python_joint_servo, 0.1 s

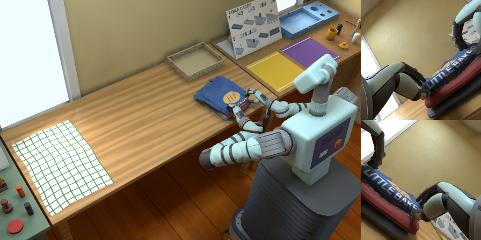R joints 28 39 -50 127 -23 -69 100, 494 -83 68, 74 23 -63, 64 5 77, 20, tips 13 22 104, 18 56 105, 4 54 105. L joints 48 38 -75 127 -8 -109 128, 472 57 67, 77 -11 -63, -64 -5 -77, 18, tips 13 -23 105, 18 -54 106, 3 -55 106. Torso joints 189. Base. Camera -445 1174 1491, 52 -44 -73, -60 -80 6
right.servo_j([0.490, 0.687, -0.875, 2.220, -0.400, -1.198, 1.738])
right.gripper.move(0.020)
right.move_thumb(0.013, 0.022, 0.104)
right.move_index(0.018, 0.056, 0.105)
right.move_middle(0.004, 0.054, 0.105)
left.servo_j([0.839, 0.667, -1.303, 2.215, -0.147, -1.911, 2.230])
left.gripper.move(0.018)
left.move_thumb(0.013, -0.023, 0.105)
left.move_index(0.018, -0.054, 0.106)
left.move_middle(0.003, -0.055, 0.106)
torso.move(0.189)
base.move(0.000, 0.000, 0.000)

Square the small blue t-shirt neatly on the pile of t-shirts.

right.servo_j([0.493, 0.685, -0.875, 2.205, -0.407, -1.186, 1.742])
right.gripper.move(0.013)
right.move_thumb(0.013, 0.026, 0.104)
right.move_index(0.018, 0.051, 0.105)
right.move_middle(0.004, 0.049, 0.105)
left.servo_j([0.841, 0.666, -1.305, 2.203, -0.151, -1.901, 2.233])
left.gripper.move(0.009)
left.move_thumb(0.013, -0.028, 0.105)
left.move_index(0.018, -0.048, 0.106)
left.move_middle(0.003, -0.048, 0.106)
